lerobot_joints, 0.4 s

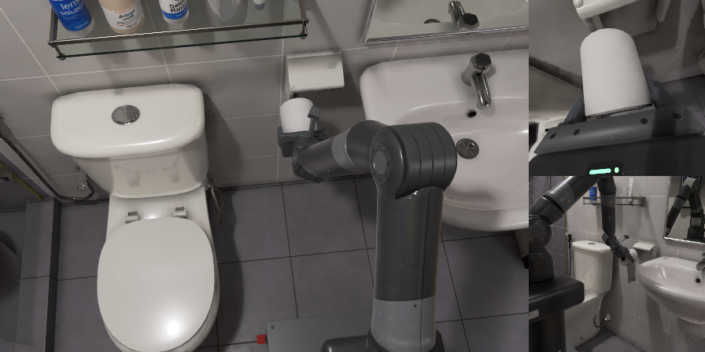R joints 97 44 18 118 26 -32 -28, 116 -646 325, -1 -74 -67, -100 1 1, 89. Camera 261 -33 1511, -3 -38 -92, -99 10 -1
{"j1.pos": 97.2, "j2.pos": 44.3, "j3.pos": 18.1, "j4.pos": 117.7, "j5.pos": 25.7, "j6.pos": -32.2, "j7.pos": -27.6, "grip.pos": 81}

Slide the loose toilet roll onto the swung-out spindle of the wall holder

{"j1.pos": 96.3, "j2.pos": 45.2, "j3.pos": 17.0, "j4.pos": 114.5, "j5.pos": 26.4, "j6.pos": -30.0, "j7.pos": -28.4, "grip.pos": 100}
